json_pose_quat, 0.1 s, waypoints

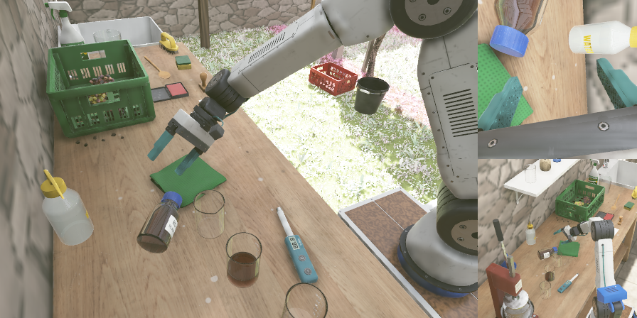R 757 -440 1007, 77 18 -61, 60 11 79, 86. Camera 841 134 1486, -33 -69 -64, -91 42 2
{"arm": {"position": [0.757, -0.440, 1.007], "rotation": [0.271, 0.567, 0.694, 0.350], "gripper": 0.086}}

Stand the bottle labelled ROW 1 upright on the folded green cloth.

{"arm": {"position": [0.758, -0.435, 1.003], "rotation": [0.290, 0.401, 0.812, 0.310]}}
